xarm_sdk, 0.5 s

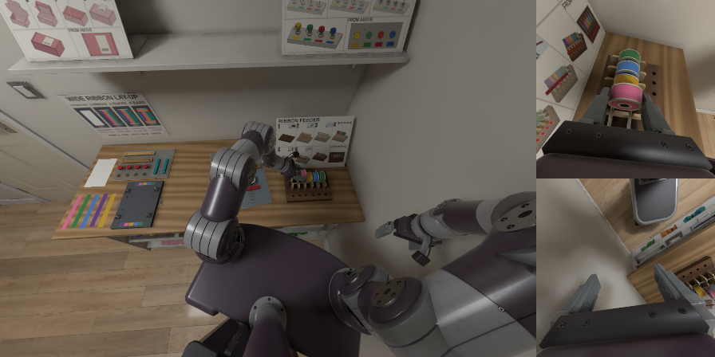R 276 -319 308, 0 0 -100, 0 100 0, 94. L 542 41 109, 32 -70 -64, -91 -42 1, 54. Base. Head 21 59. Camera 6 24 913, 48 18 -86, 36 -93 0
right.set_servo_cartesian([276.4, -318.9, 307.5, -180.0, -0.1, -180.0])
right.set_gripper_position(850)
left.set_servo_cartesian([542.3, 41.2, 109.4, 179.1, -50.1, -64.3])
left.set_gripper_position(492)
base.move(0.0, 0.0, 0.0)
head.move(21.1, 59.1)

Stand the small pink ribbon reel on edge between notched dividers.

right.set_servo_cartesian([276.5, -319.1, 307.4, -180.0, -0.1, -180.0])
left.set_servo_cartesian([541.4, 41.4, 104.7, 179.6, -51.6, -64.7])
left.set_gripper_position(403)
base.move(0.0, 0.2, 0.0)
